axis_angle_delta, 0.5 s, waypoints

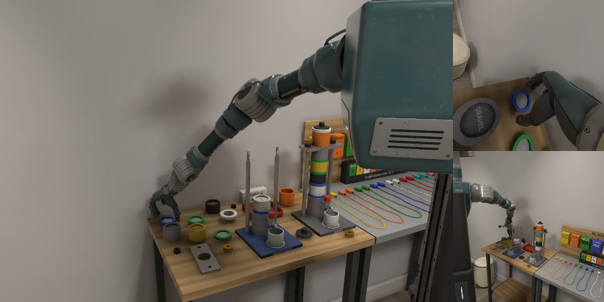R 629 -437 30, -5 -18 -98, 98 -21 -1, 73, tips 15 3 124, 24 91 125, 6 91 125, -10 41 66, -21 39 60. Base. Camera 169 578 595, 22 -93 -29, -97 -23 -1

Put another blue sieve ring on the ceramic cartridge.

position: 0.0 0.1 -1.4; rotation: 0.76 -0.65 0.09 0.1; gripper: 7.3; thumb: 0.0 0.0 0.0; index: 0.0 0.0 0.0; middle: 0.0 0.0 0.0; ring: 0.0 0.0 -0.1; little: -0.1 0.0 0.0
base: 0.0 0.0 0.0
